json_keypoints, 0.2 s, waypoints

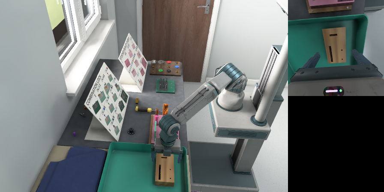R 454 499 99, 0 1 -100, -100 -1 0, 109. Base. Camera 492 1189 1005, 7 -79 -61, -100 -9 0
{"arm": {"points": [453.6, 497.5, 219.1, 518.7, 499.3, 99.4, 389.7, 497.8, 98.8]}, "base": [0.0, 0.0, 0.000]}

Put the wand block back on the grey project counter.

{"arm": {"points": [453.7, 497.0, 219.1, 518.7, 498.8, 99.4, 389.8, 497.1, 98.8]}, "base": [0.0, 0.1, 0.000]}
